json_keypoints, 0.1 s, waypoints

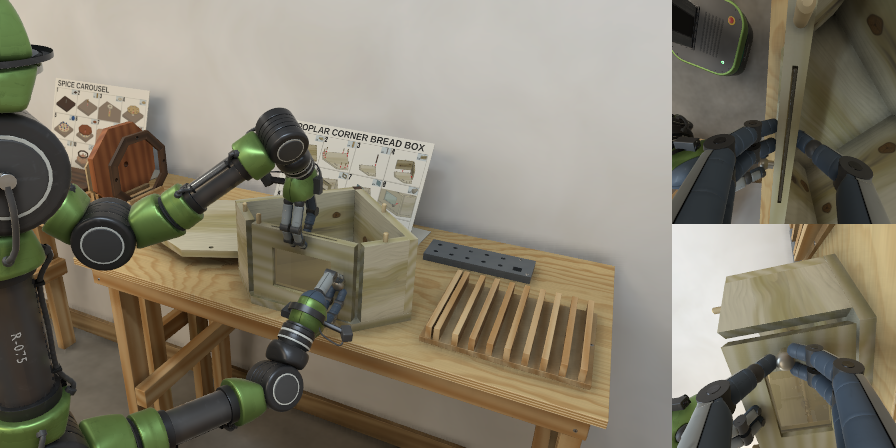R 610 -220 99, 96 28 -2, -4 8 -100, 11, tips 0 -16 145, 12 12 146, -12 13 146. L 620 -117 165, 0 0 -100, 96 28 0, 13, tips 0 17 145, 12 -13 147, -12 -13 146. Base. Camera -91 -815 654, 69 59 -42, 66 -75 2
{"right": {"points": [495.2, -253.5, 101.1, 611.1, -221.2, 114.3, 609.7, -218.7, 83.2], "thumb": [0.0, -15.5, 144.6], "index": [11.5, 12.3, 145.9], "middle": [-11.5, 13.2, 146.1]}, "left": {"points": [620.2, -117.1, 284.7, 636.1, -112.2, 164.7, 604.0, -121.6, 164.7], "thumb": [0.0, 17.1, 145.1], "index": [11.5, -13.4, 146.7], "middle": [-11.5, -13.4, 145.9]}, "base": [0.0, 0.0, 0.000]}

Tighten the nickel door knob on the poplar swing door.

{"right": {"points": [494.9, -253.2, 101.8, 610.5, -220.4, 109.1, 609.6, -219.0, 89.2], "thumb": [0.0, -14.5, 144.6], "index": [11.5, 11.0, 145.7], "middle": [-11.5, 12.1, 146.0]}, "left": {"points": [620.7, -117.1, 286.0, 630.1, -114.4, 166.0, 610.9, -119.8, 166.0], "thumb": [0.0, 1.9, 139.1], "index": [11.5, 0.7, 141.3], "middle": [-11.5, 0.6, 139.9]}, "base": [0.4, 0.3, 0.000]}
